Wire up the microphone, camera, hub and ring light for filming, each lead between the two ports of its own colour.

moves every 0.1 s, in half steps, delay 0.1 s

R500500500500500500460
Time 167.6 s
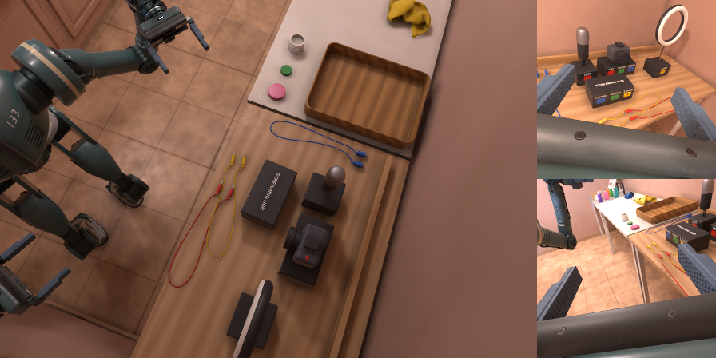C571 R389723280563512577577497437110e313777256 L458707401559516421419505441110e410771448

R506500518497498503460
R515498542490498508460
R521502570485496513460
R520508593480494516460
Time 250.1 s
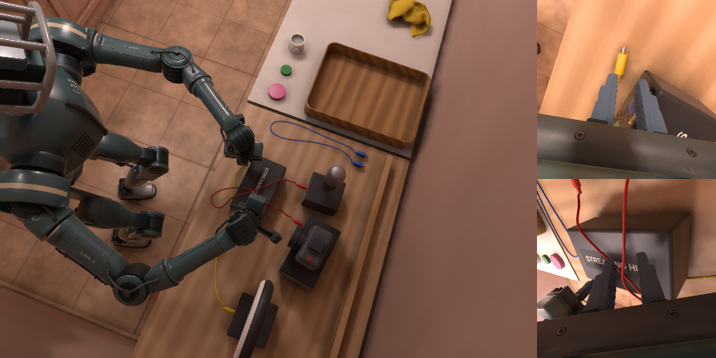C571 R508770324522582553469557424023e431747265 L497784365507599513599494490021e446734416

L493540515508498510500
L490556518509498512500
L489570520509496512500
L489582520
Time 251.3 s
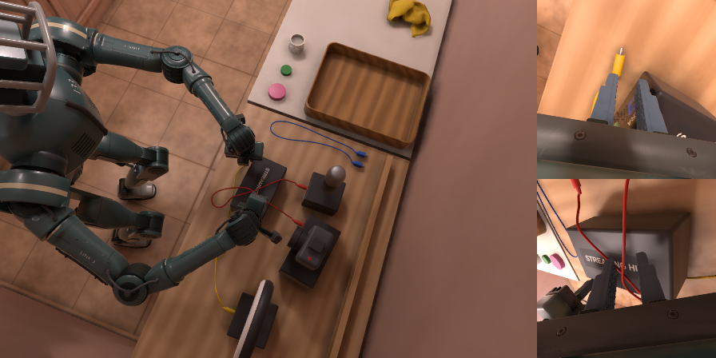C571 R508770324522582553469557424023e431747265 L498784365508599515599494490021e446733415

L498510502501498504500
L492526508505498507500
L489542514506500512500
L488558516506500512500
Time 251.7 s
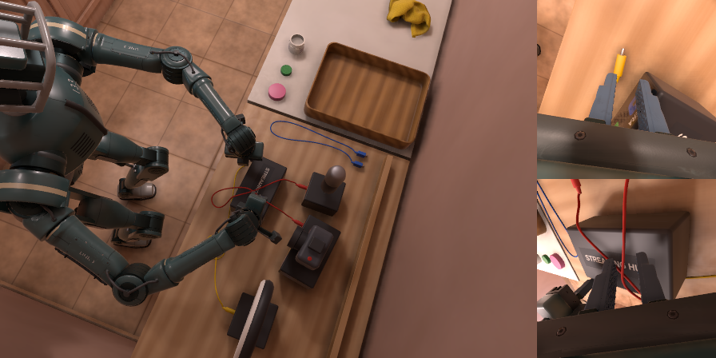C571 R508770323522582553469557424023e431747265 L497784365506599515599495490024e446733415

L488572518506500512500
L488584518
L486594517
L506508499500500502500
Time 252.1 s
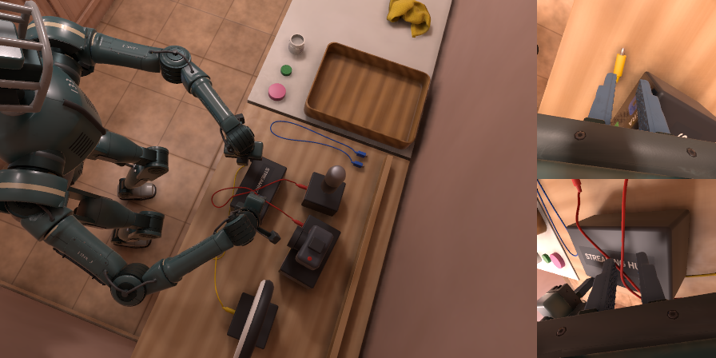C571 R507770324522582553469558424023e431746265 L497784365508599514599493490024e446733415

hold
L506506501
L500506502503500503503
hold
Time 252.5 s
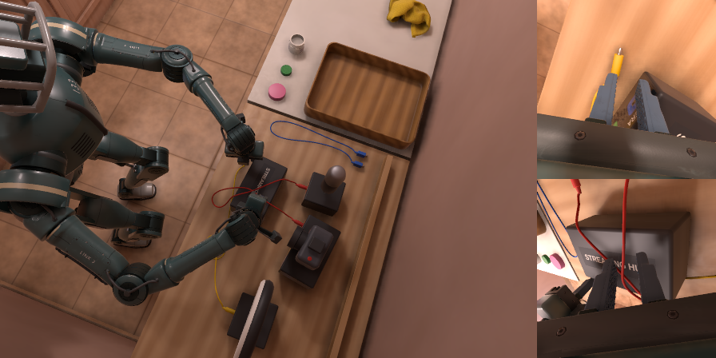C571 R508770324522582553469557424023e431747265 L498784365508599513599493490022e446733417

hold
L497506503503500505500
L495504505505500507500
L492504508505500507500
